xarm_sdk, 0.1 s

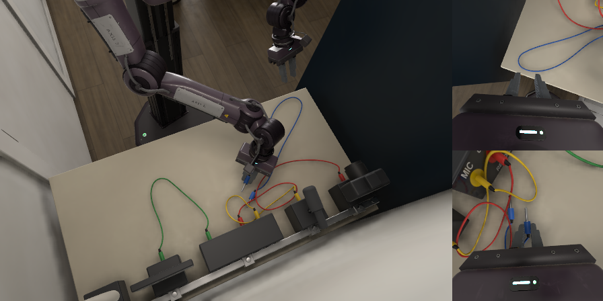R 548 -88 39, 15 -31 -94, -90 -43 0, 12. L 366 237 105, 50 0 -86, 0 -100 0, 30. Base. Camera 685 -377 975, -25 29 -92, 62 78 8
right.set_servo_cartesian([548.1, -88.4, 38.9, -179.9, -19.9, -64.5])
right.set_gripper_position(96)
left.set_servo_cartesian([365.6, 236.9, 104.8, -179.8, -30.2, 0.1])
left.set_gripper_position(232)
base.move(0.0, 0.0, 0.0)

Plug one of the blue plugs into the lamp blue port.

right.set_servo_cartesian([540.8, -89.1, 78.9, -180.0, -19.9, -59.9])
right.set_gripper_position(3)
left.set_servo_cartesian([365.5, 236.7, 104.9, -179.7, -30.2, 0.0])
